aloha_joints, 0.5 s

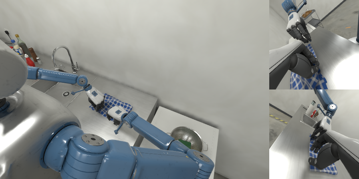R joints 45 52 -87 120 45 -24 5, 497 -34 140, 10 25 -96, 33 91 26, 30, tips 21 41 176, 33 92 178, 9 92 178, -14 57 94, -30 56 84. L joints 53 52 -85 105 93 -47 -56, 544 150 115, -1 -1 -100, 11 99 -1, 0, tips 22 -51 175, 32 -67 177, 4 -63 175, -14 -61 79, -31 -59 72. Torso joints 642. Camera -10 -437 1149, 63 29 -72, 45 -89 3
[0.931, 0.900, -1.485, 1.834, 1.624, -0.828, -0.969, 0.00, 0.022, -0.051, 0.175, 0.032, -0.067, 0.177, 0.004, -0.063, 0.175, -0.014, -0.061, 0.079, -0.031, -0.059, 0.072, 0.788, 0.907, -1.516, 2.092, 0.778, -0.425, 0.089, 0.22, 0.021, 0.041, 0.176, 0.033, 0.092, 0.178, 0.009, 0.092, 0.178, -0.014, 0.057, 0.094, -0.030, 0.056, 0.084, 0.642]

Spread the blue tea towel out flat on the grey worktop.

[0.945, 0.882, -1.502, 1.802, 1.640, -0.821, -0.988, 0.20, 0.022, -0.038, 0.176, 0.034, -0.091, 0.179, 0.009, -0.094, 0.178, -0.014, -0.057, 0.092, -0.030, -0.056, 0.083, 0.788, 0.909, -1.515, 2.096, 0.778, -0.428, 0.091, 0.22, 0.021, 0.040, 0.176, 0.033, 0.092, 0.178, 0.009, 0.092, 0.178, -0.014, 0.057, 0.094, -0.030, 0.056, 0.084, 0.640]
